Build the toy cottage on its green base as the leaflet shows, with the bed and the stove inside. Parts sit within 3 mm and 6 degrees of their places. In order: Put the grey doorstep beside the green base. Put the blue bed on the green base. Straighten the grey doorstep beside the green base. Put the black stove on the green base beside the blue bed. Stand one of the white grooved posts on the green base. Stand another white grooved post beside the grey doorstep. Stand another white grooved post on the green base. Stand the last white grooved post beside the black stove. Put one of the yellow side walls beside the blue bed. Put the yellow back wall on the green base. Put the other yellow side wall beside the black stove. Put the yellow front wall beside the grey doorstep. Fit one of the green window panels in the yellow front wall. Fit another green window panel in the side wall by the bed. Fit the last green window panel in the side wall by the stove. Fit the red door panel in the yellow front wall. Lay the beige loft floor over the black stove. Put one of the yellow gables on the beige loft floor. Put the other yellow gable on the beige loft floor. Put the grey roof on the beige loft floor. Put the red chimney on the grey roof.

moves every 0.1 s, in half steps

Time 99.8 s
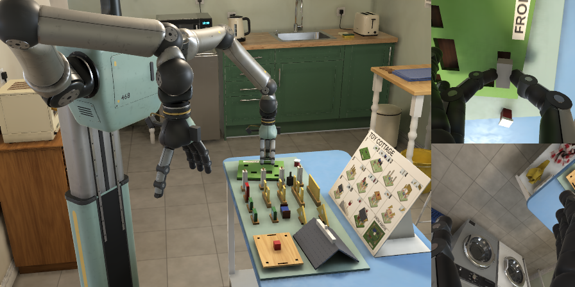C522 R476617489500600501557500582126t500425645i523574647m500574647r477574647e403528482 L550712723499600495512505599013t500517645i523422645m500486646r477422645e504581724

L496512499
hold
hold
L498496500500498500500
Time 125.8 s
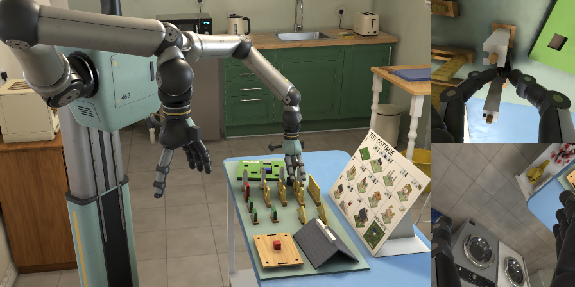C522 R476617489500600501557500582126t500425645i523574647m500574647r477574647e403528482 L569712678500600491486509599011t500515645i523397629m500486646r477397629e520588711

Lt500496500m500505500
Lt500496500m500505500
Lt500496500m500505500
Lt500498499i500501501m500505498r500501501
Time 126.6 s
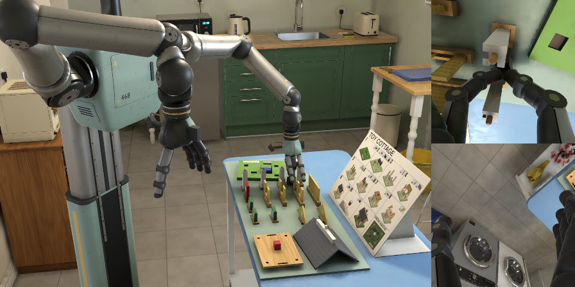C522 R476617489500600501557500582126t500425645i523574647m500574647r477574647e403528482 L569712678500600491486509599002t500511644i523403634m500491646r477403634e520588710

L496484499i500506505r500506505
L498468500t500488495i500507505r500507505
L498440500i500507504
L494416501500502500500i500507504
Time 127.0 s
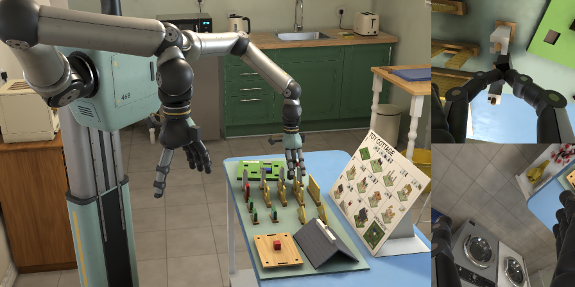C522 R476617489500600501557500582126t500425645i523574647m500574647r477574647e403528482 L569702678500600491486509599002t500511644i523411640m500491646r477410639e518585713

L478406511500510500500i500507504r500505503
L459410526500518500500i500507504r500505503
L434430544500528500500i500507504r500505503e435464551
L414458555500538500500e423468551
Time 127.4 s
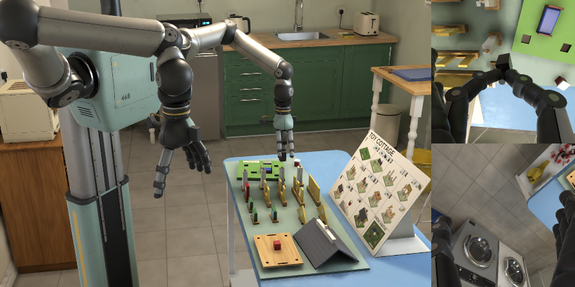C522 R476617489500600501557500582126t500425645i523574647m500574647r477574647e403528482 L559686685499600491503509600002t500511644i523419644m500491646r477415642e507576723

L403490562498542502500i500504502r500503501
L403518562498542502500
L412548557500540502500r500503501
L426564545500534500500r500504502
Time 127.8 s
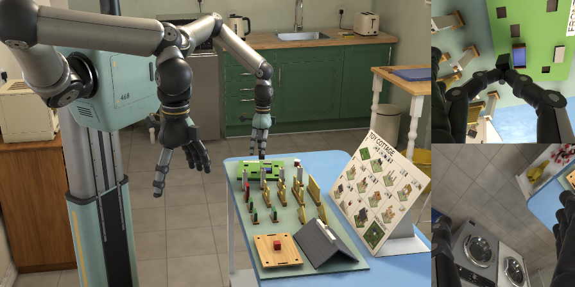C522 R476617489500600501557500582126t500425645i523574647m500574647r477574647e403528482 L539692698496599491533510594002t500511644i523421645m500491646r477418643e494570729

L448568532500522500500
L471562520500512500500
L487546508
L491528503
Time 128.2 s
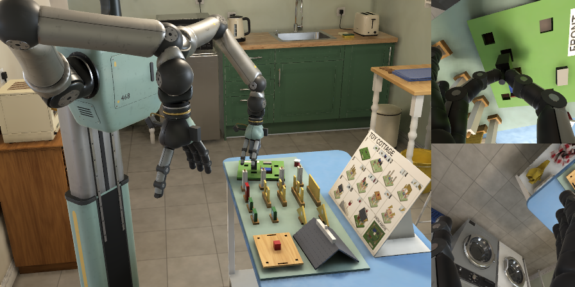C522 R476617489500600501557500582126t500425645i523574647m500574647r477574647e403528482 L534704702495599491540510591002t500511644i523422645m500491646r477421645e497571728

L496512499
hold
hold
hold
hold
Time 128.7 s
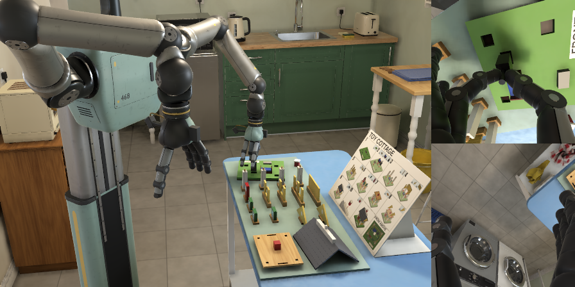C522 R476617489500600501557500582126t500425645i523574647m500574647r477574647e403528482 L533705702495599491540510591002t500511644i523422645m500491646r477421645e498572727

L498502500
L498504500500500498500
L496506501
L496506501
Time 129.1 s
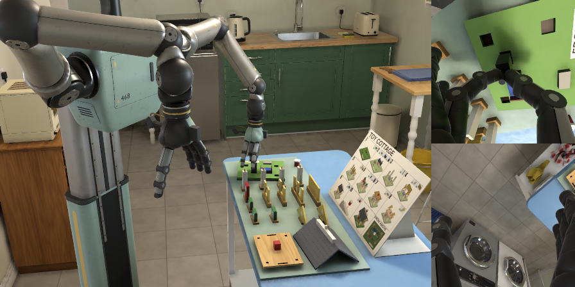C522 R476617489500600501557500582126t500425645i523574647m500574647r477574647e403528482 L534706702496600491540510591002t500511644i523422645m500491646r477421645e498572727

L496508499
L498508500
L498508500
L496506499
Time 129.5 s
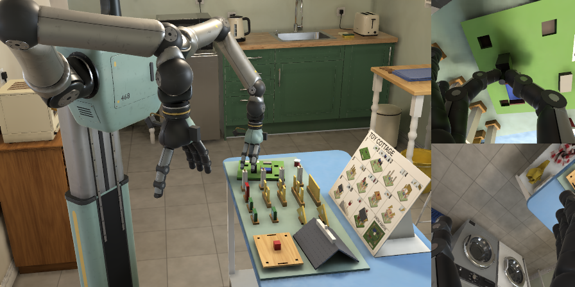C522 R476617489500600501557500582126t500425645i523574647m500574647r477574647e403528482 L534709702496600491540510591002t500511644i523422645m500491646r477421645e500573727

L496506499
L498506500
hold
hold
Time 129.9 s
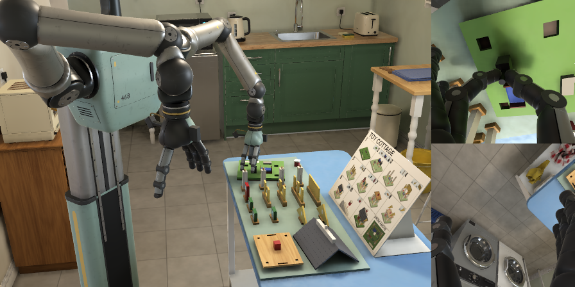C522 R476617489500600501557500582126t500425645i523574647m500574647r477574647e403528482 L533710702496600491540510591002t500511644i523422645m500491646r477421645e500574726

hold
L498500500t500494497m500509496
Lt500499500m500501500
L496498499t500501500m500499500
Lt500501500
L498496500t500501500m500500499
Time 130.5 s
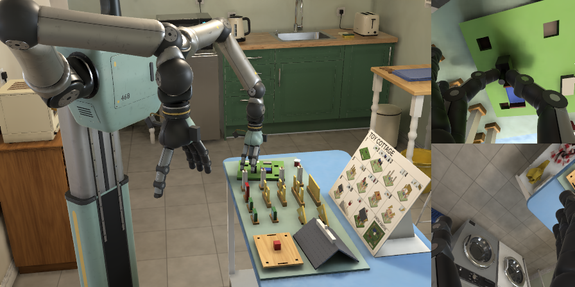C522 R476617489500600501557500582126t500425645i523574647m500574647r477574647e403528482 L533710702496600491540510591006t500512645i523422645m500489646r477421645e500574726

L498494500t500501500m500499500
L498482498500504500500t500505500i500498499m500495500r500498499
L500468490500510500500t500511500i500487493m500490500r500488493e482496509
L504452472500528500500t500512500i500486492m500489500r500482489
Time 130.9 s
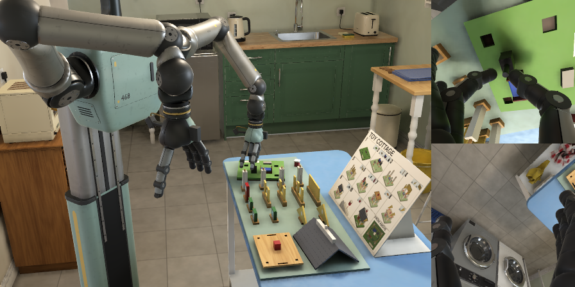C522 R476617489500600501557500582126t500425645i523574647m500574647r477574647e403528482 L534705700495600492546510588017t500518645i523415642m500483646r477416642e498573727

L510438451500548498500t500511500i500486492m500490500r500482488
L512436435502566498500i500489492r500487491
L516444424502578498500i500490492r500492494
L519460420502582498500i500492493r500495496
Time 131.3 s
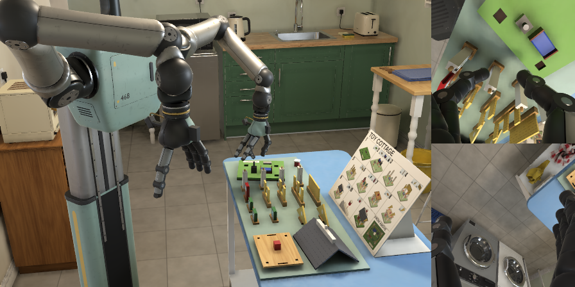C522 R476617489500600500557500582126t500425645i523574647m500574647r477574647e403528482 L537694688493600495579509560033t500526645i523403634m500475646r477400631e499572727

L518476426502576498500
L514496437502564498500
L507510453500550498500
L502520472500528500500
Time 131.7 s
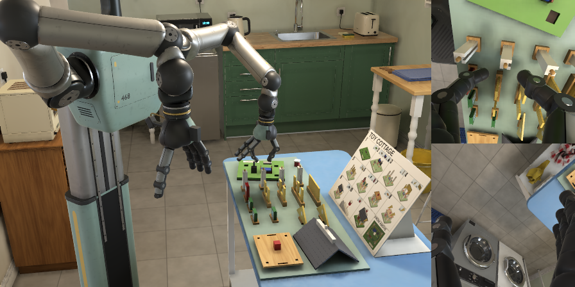C522 R476617489500600501557500582126t500425645i523574647m500574647r477574647e403528482 L541693674493600499599507513034t500527645i523398629m500475646r477398630e508577722

L500520490500510500500
L498514498r500499499
hold
hold
hold
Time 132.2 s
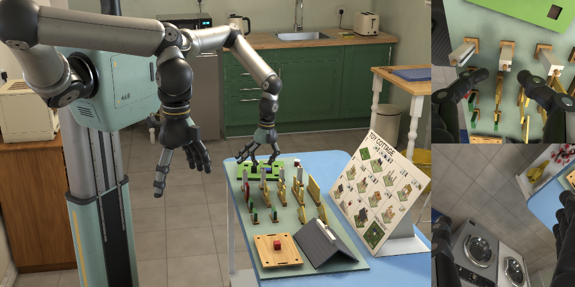C522 R476617489500600500557500582126t500425645i523574647m500574647r477574647e403528482 L541696673492600500599508511034t500527645i523398629m500475646r477399630e510579720

L496516497t500497500m500503500
L496538497t500495500m500504500
L498548500m500504500
L500544502t500495500m500504500
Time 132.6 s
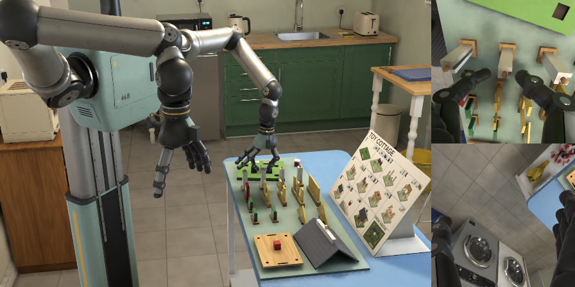C522 R476617489500600501557500582126t500425645i523574647m500574647r477574647e403528482 L541703673492600499599508511028t500524645i523398629m500478646r477399630e513582718

L498528502t500495500m500504500
L496512499m500504500
L496502499t500496500m500504500
Lt500496500m500504500
